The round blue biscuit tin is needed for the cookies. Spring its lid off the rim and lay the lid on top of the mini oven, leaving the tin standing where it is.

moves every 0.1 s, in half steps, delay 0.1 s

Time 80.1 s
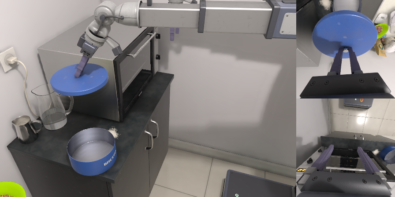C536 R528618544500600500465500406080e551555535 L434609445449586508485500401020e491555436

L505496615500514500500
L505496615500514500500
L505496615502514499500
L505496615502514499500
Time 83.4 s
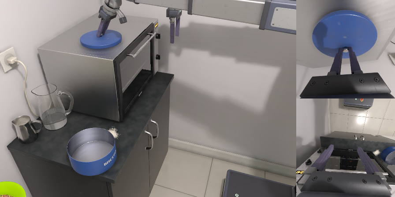C536 R528622544500600500465500406080e551559535 L438613540457586528447500415020e487559509

R501508498 L502506499
R502496499e500498500 L502496499e500498500
hold
hold
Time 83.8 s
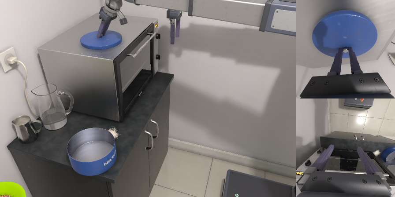C536 R528623544500600500465500406080e551560535 L438614540456585528447500415020e487560509

hold
L503496497
L503496497500500500540
L501496498500500500540
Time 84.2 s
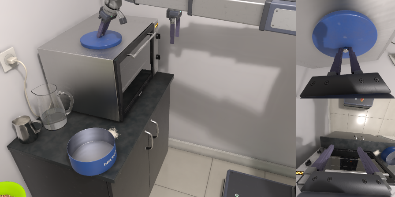C536 R528622544500600500465500406080e551560535 L438613540457586528447500415020e487560509

L502496499500500500540
L502496499500500500540
L502496499500500500540
L501498498500500500537
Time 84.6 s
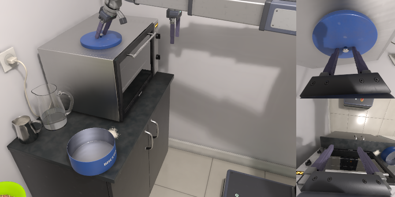C536 R528622544500600500465500406080e551560535 L438613540457586528447500415048e487560509

hold
hold
L502496499
hold
